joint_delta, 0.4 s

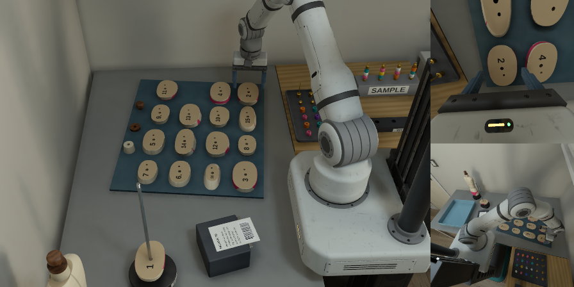R joints 72 47 96 0 37 24, 238 -542 58, 0 0 -100, 100 -10 0, 85. Torso joints 538. Base. Camera 404 871 1153, -2 -72 -70, -100 4 0

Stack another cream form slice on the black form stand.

R499520499500481501497
